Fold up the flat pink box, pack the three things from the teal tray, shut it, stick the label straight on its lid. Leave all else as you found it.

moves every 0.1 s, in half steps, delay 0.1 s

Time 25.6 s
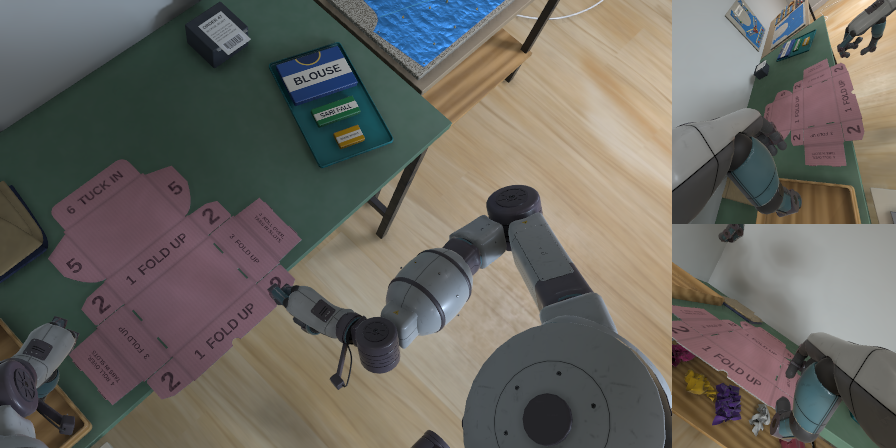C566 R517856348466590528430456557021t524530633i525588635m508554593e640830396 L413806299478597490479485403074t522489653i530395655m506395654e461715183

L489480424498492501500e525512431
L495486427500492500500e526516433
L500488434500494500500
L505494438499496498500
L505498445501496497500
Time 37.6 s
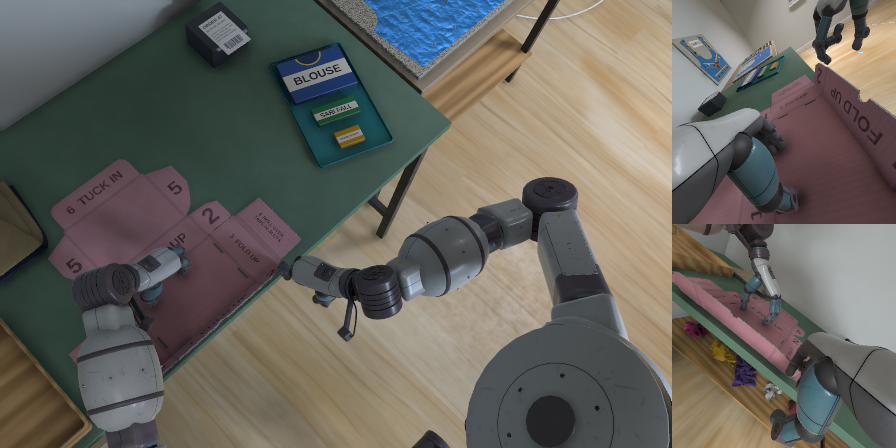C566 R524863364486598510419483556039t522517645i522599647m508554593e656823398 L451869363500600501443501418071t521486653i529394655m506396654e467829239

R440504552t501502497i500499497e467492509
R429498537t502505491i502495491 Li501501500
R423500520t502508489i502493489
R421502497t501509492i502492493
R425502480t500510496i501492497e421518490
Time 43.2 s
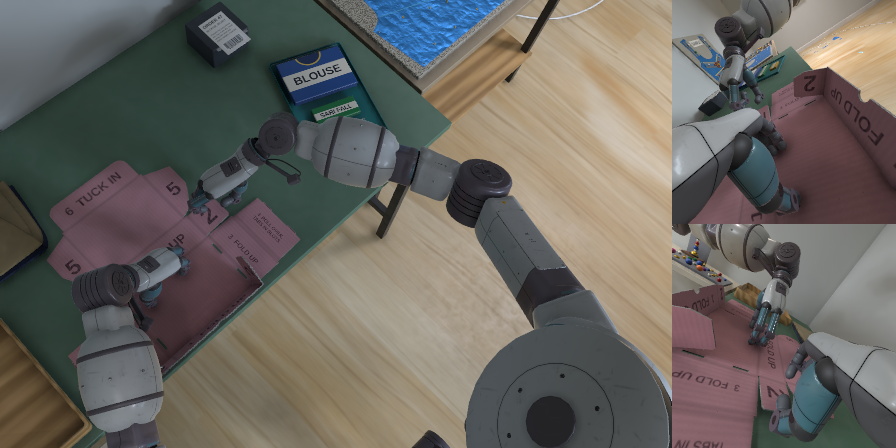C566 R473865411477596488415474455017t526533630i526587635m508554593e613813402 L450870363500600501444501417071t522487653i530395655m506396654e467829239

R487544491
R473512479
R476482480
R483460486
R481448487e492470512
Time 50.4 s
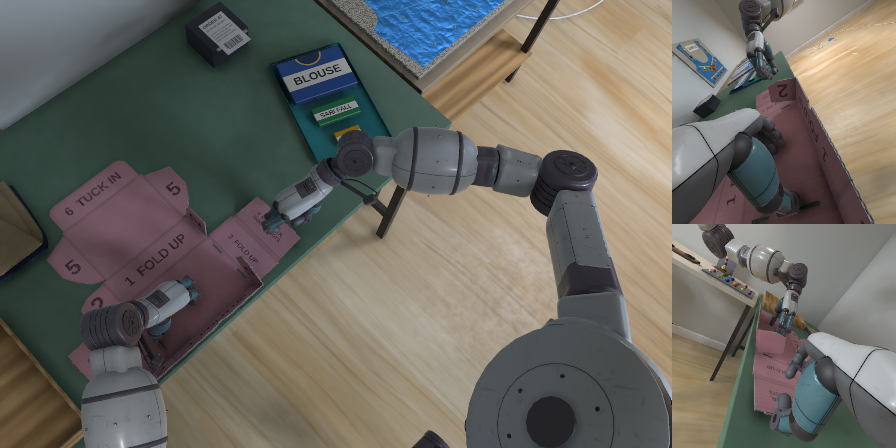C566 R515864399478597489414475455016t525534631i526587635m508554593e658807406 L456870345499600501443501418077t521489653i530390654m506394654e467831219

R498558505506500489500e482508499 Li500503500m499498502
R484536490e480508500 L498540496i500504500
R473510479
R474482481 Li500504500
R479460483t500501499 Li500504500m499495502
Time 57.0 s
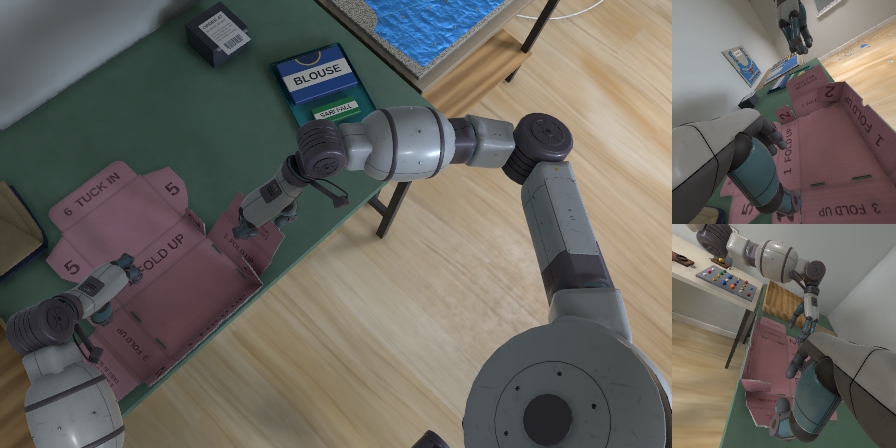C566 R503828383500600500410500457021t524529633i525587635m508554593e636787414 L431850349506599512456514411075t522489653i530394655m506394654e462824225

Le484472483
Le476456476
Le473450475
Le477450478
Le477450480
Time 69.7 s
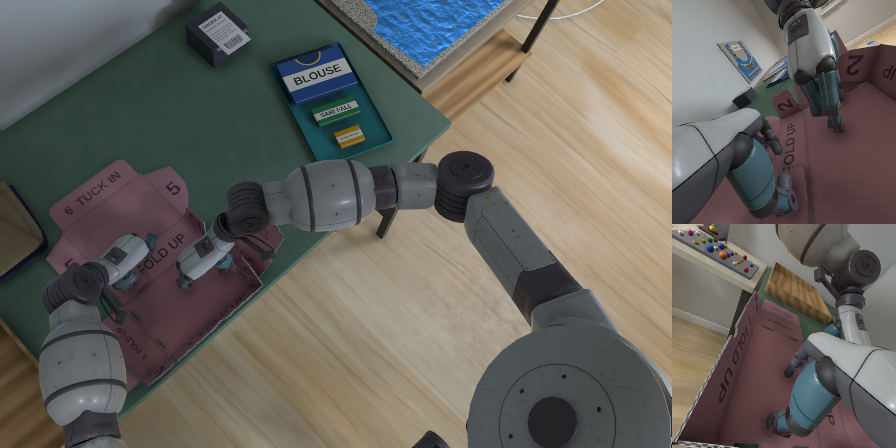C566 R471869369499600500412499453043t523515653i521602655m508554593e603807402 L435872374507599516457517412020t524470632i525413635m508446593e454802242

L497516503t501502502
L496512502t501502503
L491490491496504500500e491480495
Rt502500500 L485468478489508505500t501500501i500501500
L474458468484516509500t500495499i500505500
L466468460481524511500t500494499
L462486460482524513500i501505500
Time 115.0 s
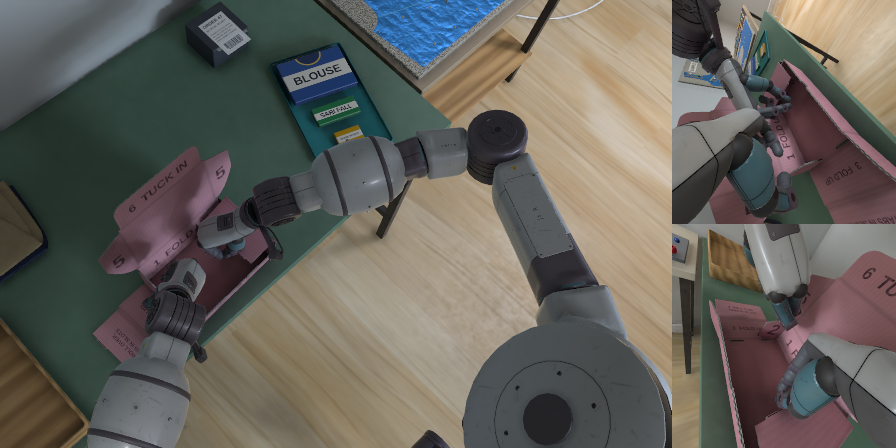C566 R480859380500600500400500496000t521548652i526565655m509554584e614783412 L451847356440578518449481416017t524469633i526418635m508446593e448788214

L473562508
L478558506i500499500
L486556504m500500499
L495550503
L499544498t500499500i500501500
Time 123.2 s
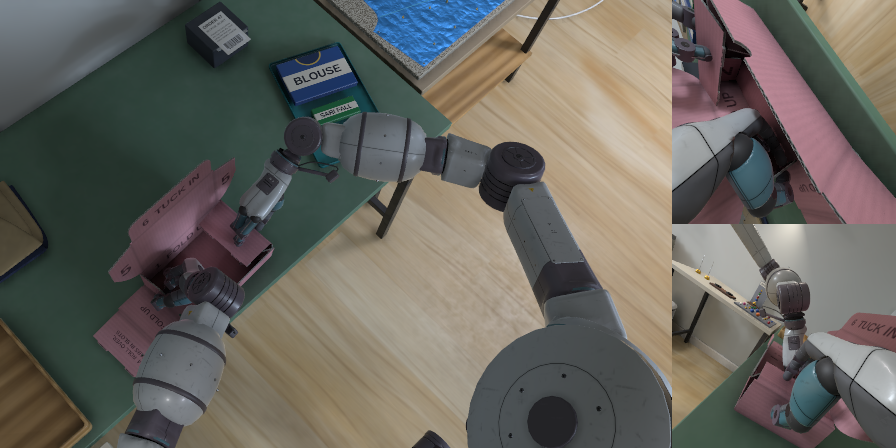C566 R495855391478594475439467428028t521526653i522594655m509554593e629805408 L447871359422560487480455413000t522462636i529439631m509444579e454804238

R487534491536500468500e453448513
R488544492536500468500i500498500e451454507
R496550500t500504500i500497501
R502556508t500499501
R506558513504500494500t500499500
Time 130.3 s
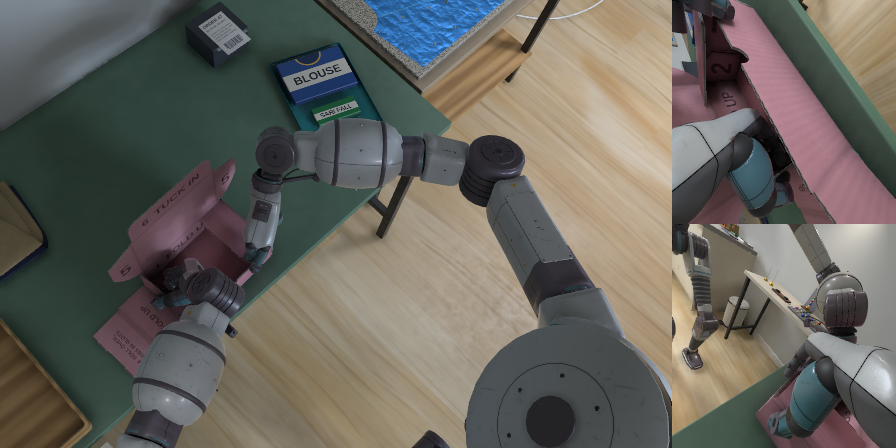C566 R502856381496599484472484405044t521514653i521602655m509554592e617800408 L447871359422560486481455413000t522462636i529439630m509444579e454804238

R497492528448504515500t501513499i501487499m500500497e503546483
R490498527461516511500t501523497i502479497m500499496e516536488
R485502525476530509500t501523497i503481497m500500496e534528493
R480504524487536506500t501513498i501490498m500500496e545522497
R476506524493538503500t504513499i499489498m500500496e546516499
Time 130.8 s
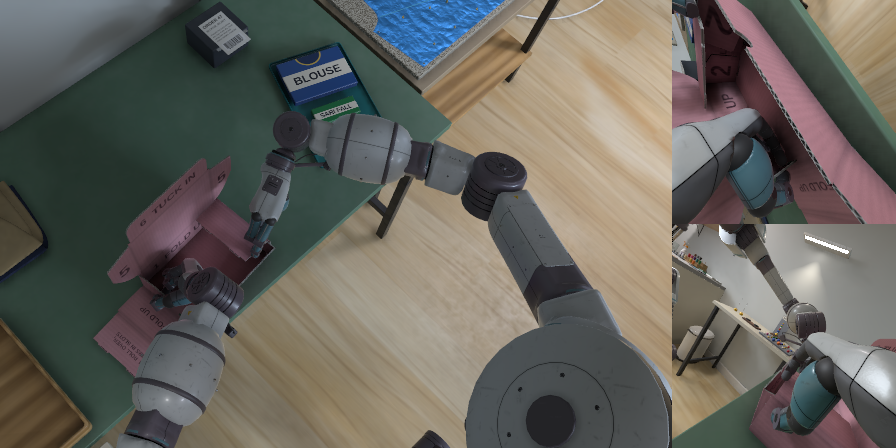C566 R501853386479586454465450421029t519523653i525590654m509554588e621811404 L446871359421560486481455413000t522462636i529439630m509444579e454804237

R476510520496536502500t503508500i497498500m500500496e542510500
R475510518502532499500t504504500i497502500 Lt503484492i500502501
R474514510511524490500m500500501
R471516504521516484500
R472518497528510478500m500500502
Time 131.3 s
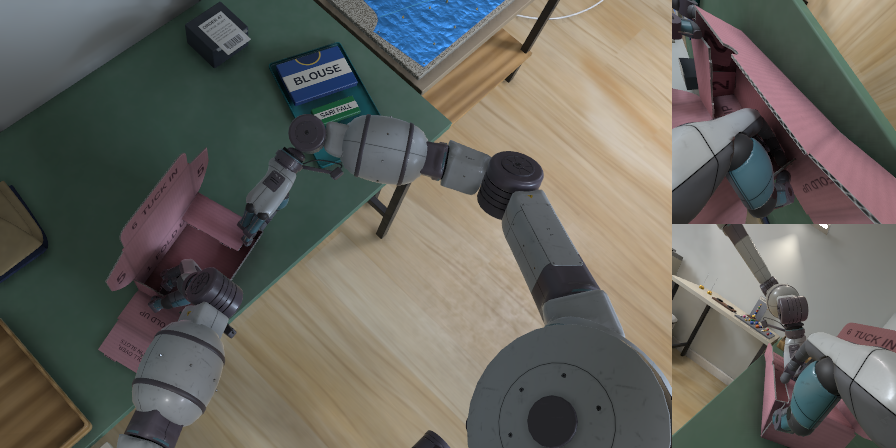C566 R497854391473590465445455430028t517521653i526584653m509554585e630811406 L446871358421559485483455413001t523463636i529440631m509444579e454804237

R478520490532506474500
R481522491535504471500t503507500i497505501e460442518
R481526491536502468500t503508500e451440514
R482524495533502471500t503509499i497504501e449450508
R484518499528502476500t503510499i497502501m500500499e455460503
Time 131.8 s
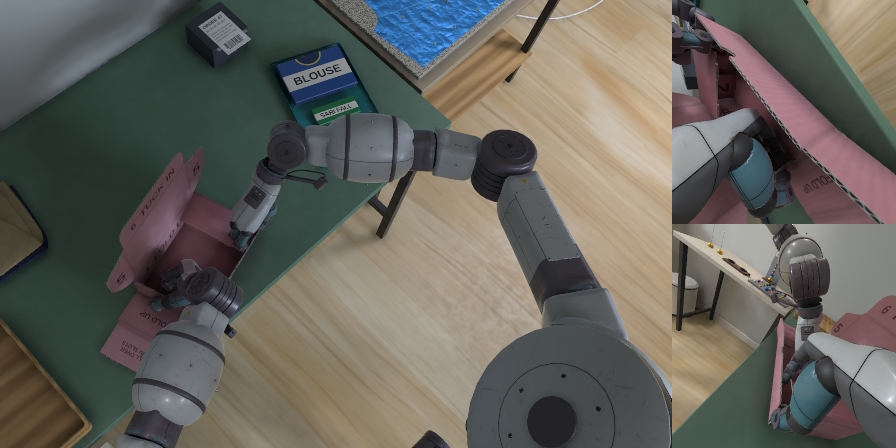C566 R495858390496600495437493423027t519521653i525583653m509554586e622797410 L446871358421559485483455412001t523463636i529440631m509444579e454805237

R488516503517504485500t504511499i498502501e470476501
R492514506t503512499i498502500
R496514511498504501500t503513499i498501500
R497512512493504503500t504519498i499495499
R498512514489504505500
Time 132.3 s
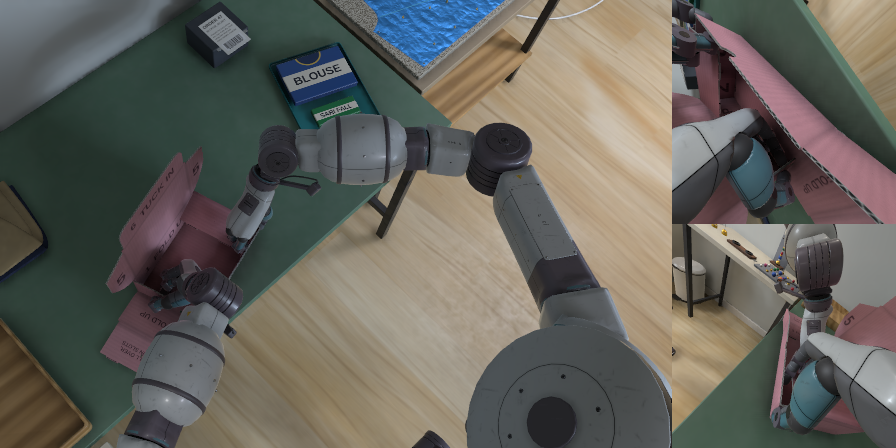C566 R495859390501600503437503423024t519524653i525582653m509554585e618792410 L446871358421559485483455412001t523463636i529440631m509444579e454804238

R498512514486502509500t504518497i500492498
R500512513485502511500t504518497i500490498m500500499
R500512513487504510500
R499512512488504508500t503516497i500491498
R498514510489502505500t502518496i500489497m500501499
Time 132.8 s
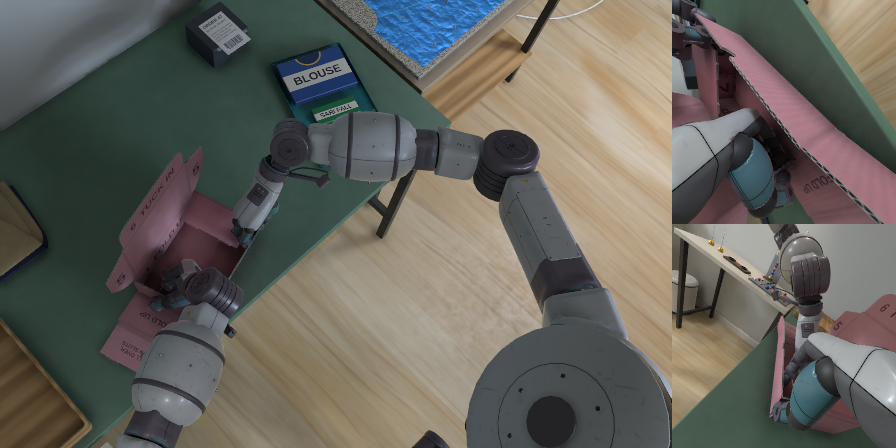C566 R496858392492599492437488423015t520531652i525579653m509554584e623797410 L446871358421559485483455412001t523463636i529440631m509444579e454804237

R497516508493502503500t503518496i501488497
R495518504495502503500t503518496i501488497m500500498
R495518503
Rt503518495i501488496m500500499
Rt502519495i501487496
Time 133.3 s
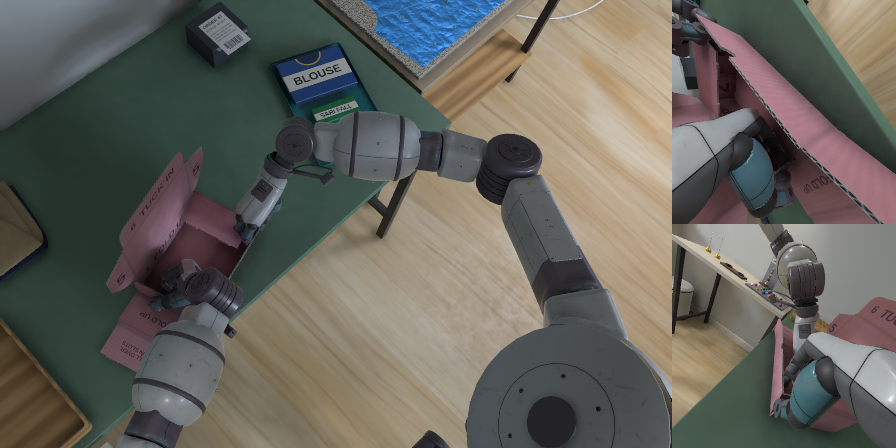C566 R497859393488599488437483424009t521536652i525575652m509555582e626800409 L446871358421559485483455412001t523463636i529440631m509444579e454804237

hold
Rt502520494i501486495m500500499
hold
Rt503522494i502485495m500501498
hold
Rt503523493i502484494
Rt503524493i502483494m500500499
R495518498
R502516486497508499500
R510514473497516499500e535498504
R516514464497518499500e540494506
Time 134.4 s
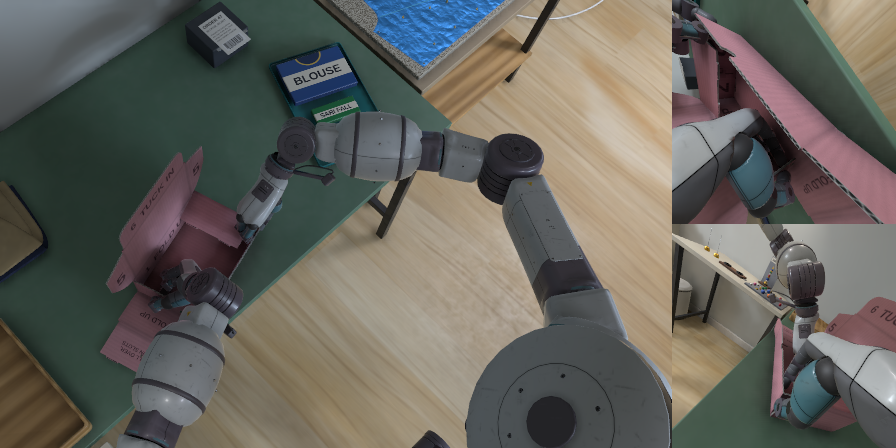C566 R497859393488599488435483426007t520536652i524573652m509556579e628800410 L446871358421560485483455412001t523463636i529440631m509444579e454804237

R517514461497518499500
R517514461497516497500
R515514462497516497500
R514514463497516499500
R513514465497514499500
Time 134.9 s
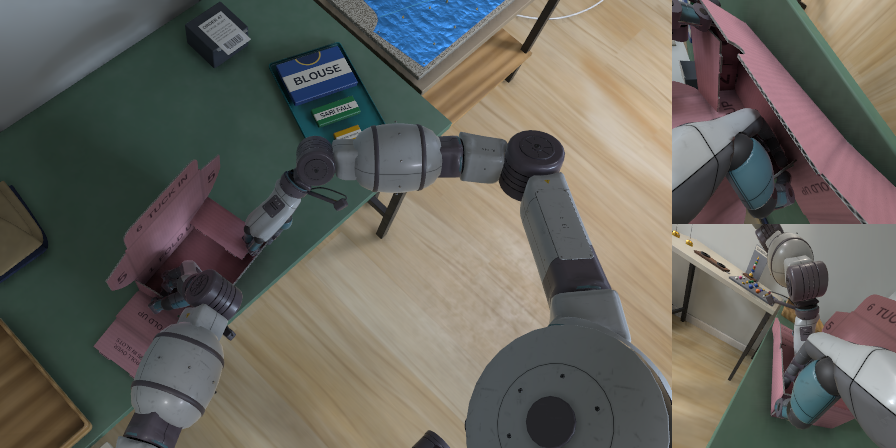C566 R502859385486598490424483438007t519537652i524573652m509556579e638798411 L446871358421560486481455413001t523464637i529441631m509444579e454804237

R507514477497510497500
hold
hold
R499508498501500497500
R501504502503500497500t506522493i503485494m500500499
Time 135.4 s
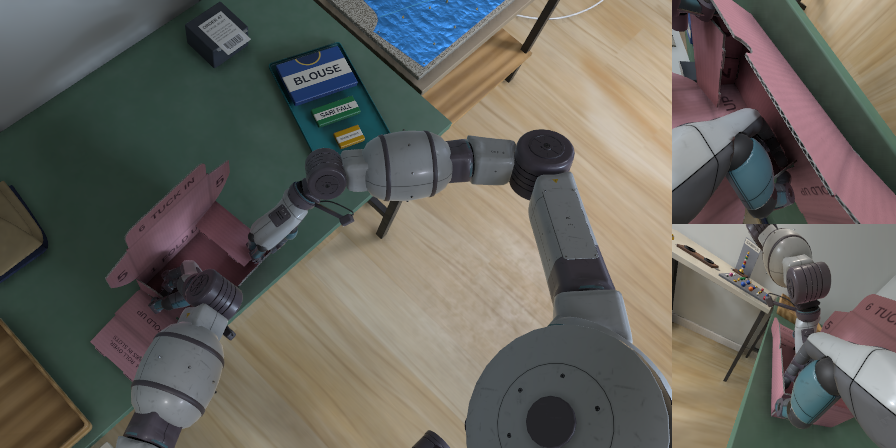C566 R504859381485598491419482444007t518537652i524573652m509556579e642797411 L446871358421560486480455413001t523464637i529441631m509444579e454804237

R502500504502498495500t505519494i502487495
R501500506499496494500t504517495i502488495
R499500507498488492500t504512497i501492497m500500502
R498500510499480489500t503502500i500501500m500499505
R496502511497474488500t502493502i499507502m500499511e456494500
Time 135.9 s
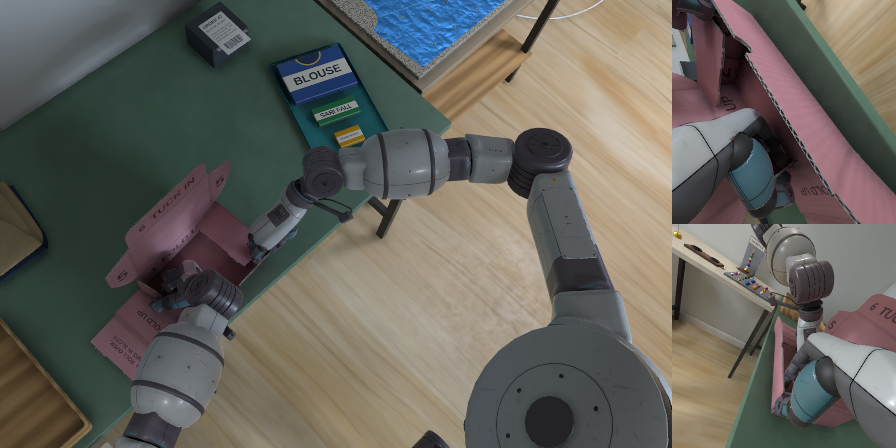C566 R504858381488599492421486440005t520540651i524576653m509556579e640796411 L446871358421560486480455413001t523464637i529441631m509444579e454804237

R494502511497470488500t500492502i499507502m500499507
R492502510495466489500t499492501i499506501
R488504508495464489500t499497501m500500503
R486506509495462489500t500497500i499506500
R486506509496462491500i499506500
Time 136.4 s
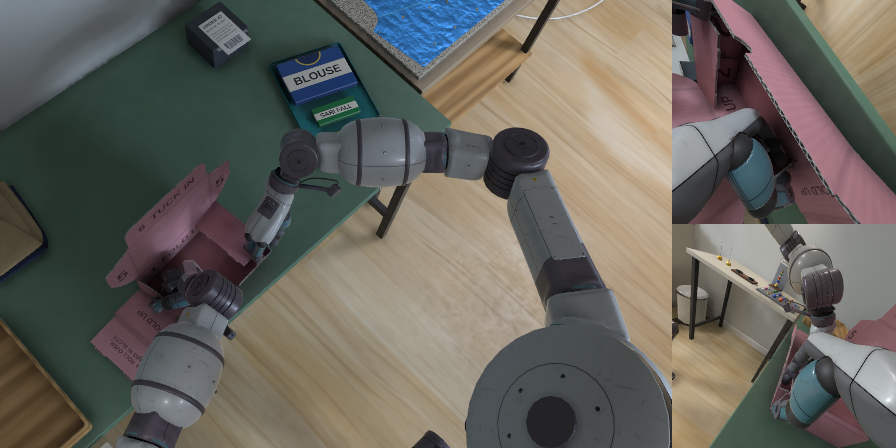C566 R504857383500599488441490420017t521532653i523584655m509554589e626796411 L446871358421560486480455413001t523464637i529441631m509444579e454804237

R485506507496462491500m499500503e426496488
R485506507494464492500t500499500i499504501e425494486
R485506507495466494500t500497500i499505500
R487508506495466494500
R487508506496470495500
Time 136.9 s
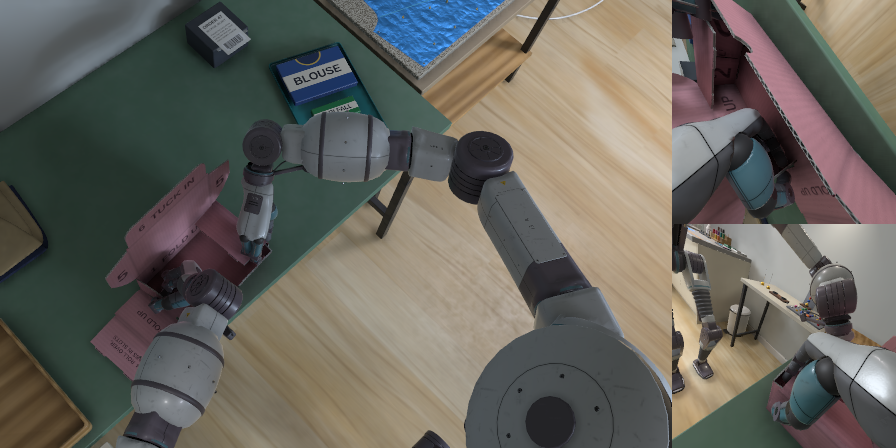C566 R502857384510598485471488405022t521529653i522590655m508554593e608796407 L446871358421560486480455413001t523464637i529441631m509444579e454804237

R491508504498476496500
R495506504498486496500i500501500
Ri500499500
Rt500502500i500501500
R499506503502500499500t500505499i500496499m500500499
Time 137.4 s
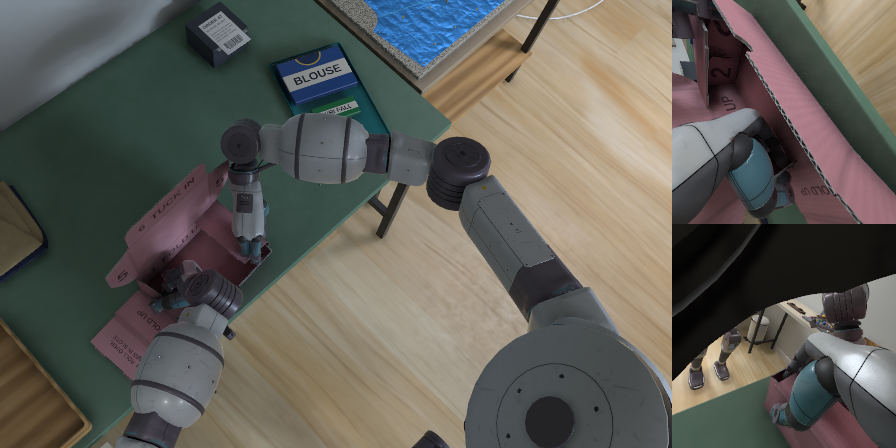C566 R500858385516597484487486402025t521527653i522592655m508554593e598797404 L446871358421560486480455413001t523464637i529441631m509444579e454804237

Rt501508499i501492499m501500496
R497504503500500500500t501510498i501491499m500500497
R497502503490504502500t500505499i500496500
R496498502482510504500t500499500i500501501m500500502
R497496503477508506500t500491501i499507501m500500503
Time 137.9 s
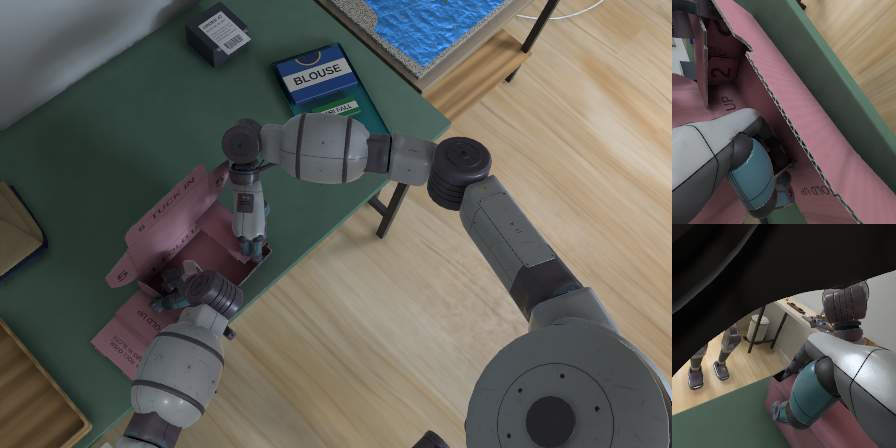C566 R500858385515597482486484402019t522531653i523586654m508554590e599797404 L446871358421560486480455413001t523464637i529441631m509444579e454804237

R497496503475504507500t500496500i500503500e505516497
R496496506475502507500t500494500i499505500
R497494508474502505500t499493500i499505500
R497496508472500506500t499494500
R500498509472498506500t499496500
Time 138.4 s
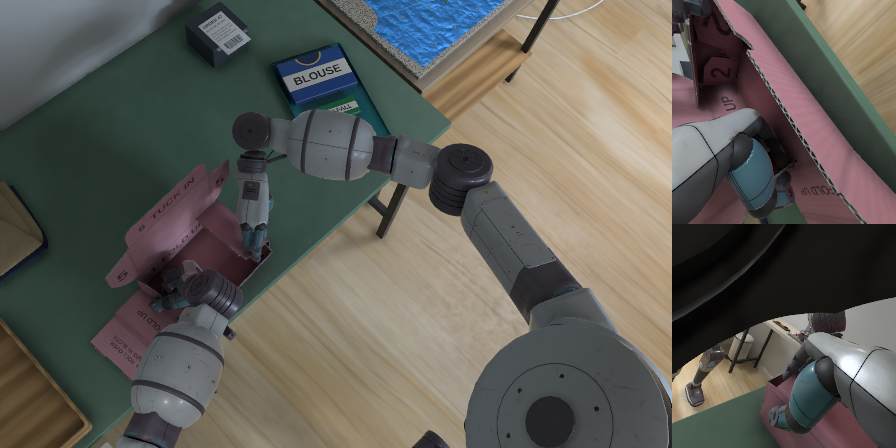C566 R500855385507591460484462409032t522521653i522594655m508554593e600802403 L446871358421560486480455413001t523464637i529441631m509444579e454804237

R501496511472498506500
R501498511474498505500
R497500508484498503500t499502500
Rt499503499
R496504502t499504499
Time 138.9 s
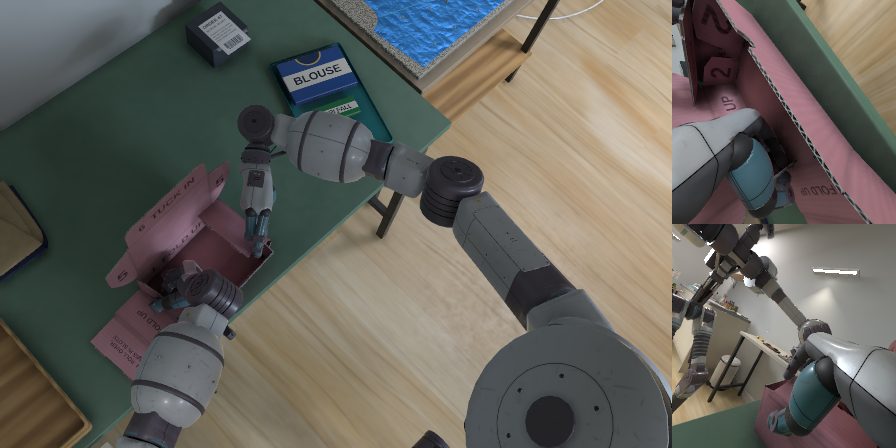C566 R501853386503580440488441420039t522516654i521596655m508554593e597808399 L446871358421560486480455413001t523464637i529441631m509444579e454804237

Rt499504499
Rt499505500
hold
R496504502498502501500t499505500
R495502504494510501500
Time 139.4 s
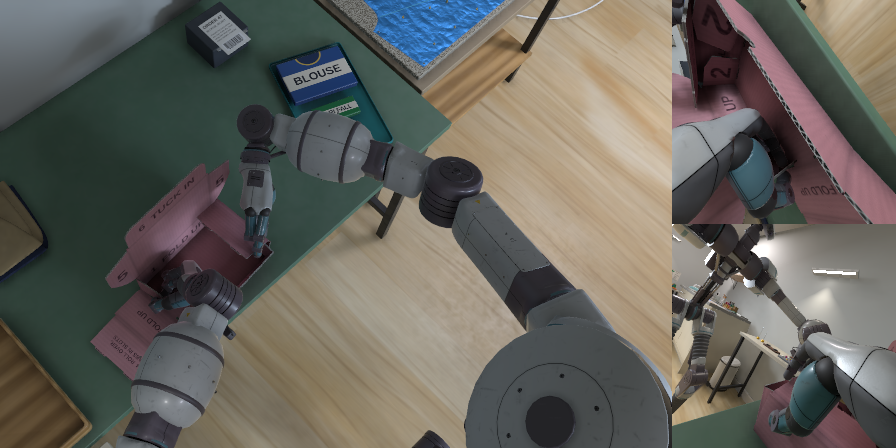C566 R501853386503580440488441420036t521518653i521596655m508554593e597808399 L446871358421560486480455413001t523464637i529441631m509444579e454804237

R495502509490520502500
R495502509491528504500t500504500e552516513
R494502507494532505500e567514515
R496504506495536504500e577518515
R496502506495538504500
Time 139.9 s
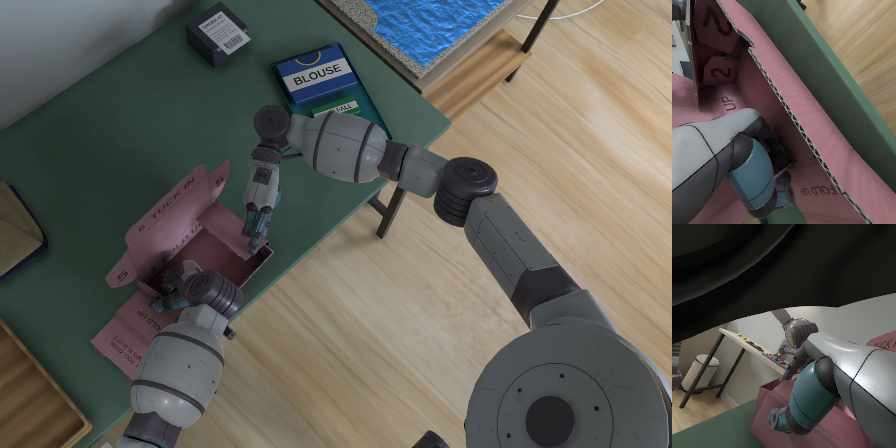C566 R499852386489577437475436427034t522520653i521596655m508554593e608811401 L446871358421560486480455413001t523464637i529441631m509444579e454804237

R496502506498538505500
R495504504501538506500
R495504504503538505500
R495504504502538504500t498502500e580508502
R495504503502540504500
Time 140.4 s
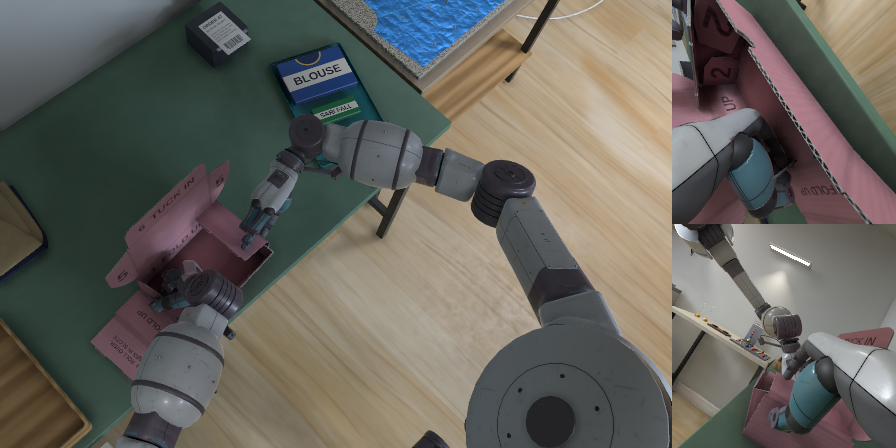C566 R498852387465576445454435440034t522521653i521596655m508554593e630816403 L446871358421560486480455413001t523464637i529441631m509444579e454804237

R493506503505540502500
R493506503507538501500t499501500e563492502
R493506503508534498500
R492506502507532492500
R490506502507528490500
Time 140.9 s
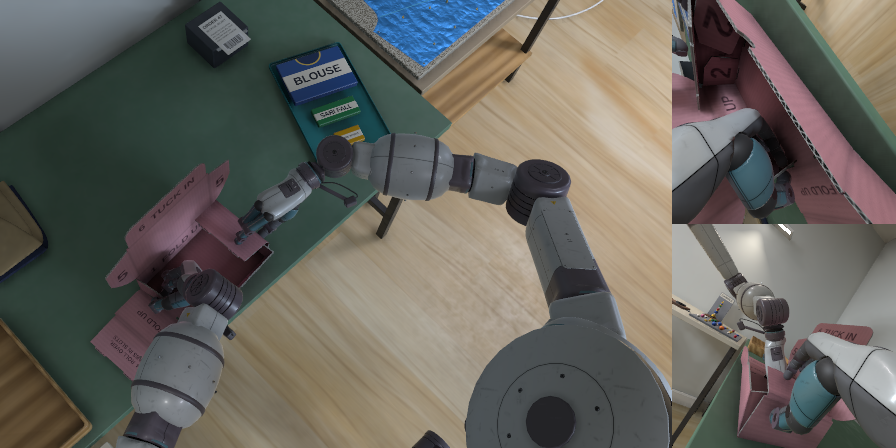C566 R496852388449578465435438456033t520521653i521596655m508554593e648814404 L446871358421560486480455413001t523464637i529441631m509444579e454804237

R489506501508520488500t501500500
R490508502506512489500
R493506503504504494500
hold
hold
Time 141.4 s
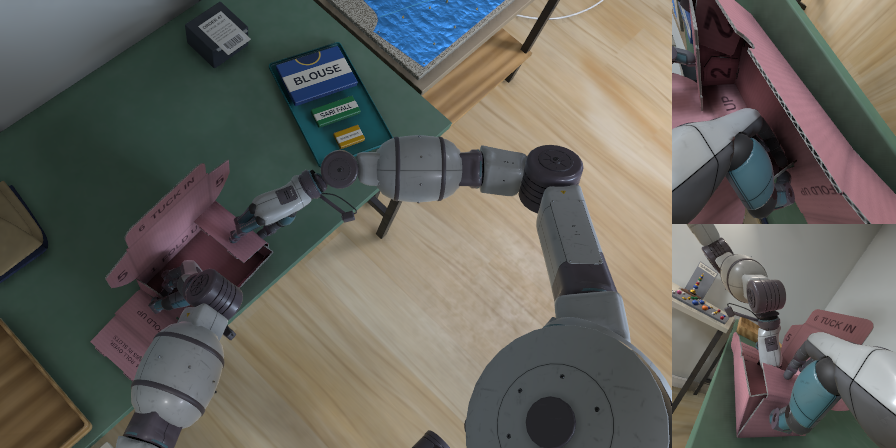C566 R495853389451585478424447464035t521520653i521597655m508554593e650805408 L446871358421560486480455413001t523464637i529441631m509444579e454804237

hold
R497510503t501500500
R497514503i500498500
R498518505
R498518505
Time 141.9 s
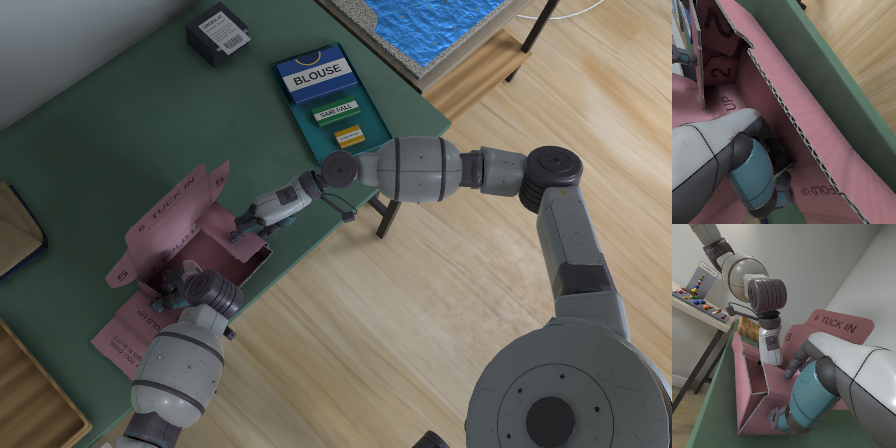C566 R495854389451584477424446464035t522520653i521598655m508554593e650806407 L446871358421560486480455413001t523464636i529441631m509444579e454804237

R498520505
R498522505i501494499
hold
R496518506500502496500i501491499
Ri501489500
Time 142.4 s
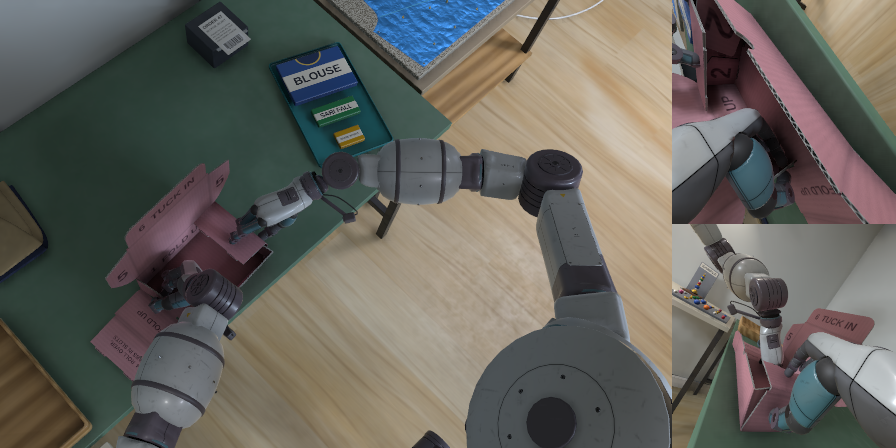C566 R495855389451584477424446464037t522520653i521602654m508554593e651808407 L446871358421560486481455413001t523464636i529441631m509444579e454804237

Ri500488500
Ri500487500
Ri500486499
R496516506i501485499
Ri501485499
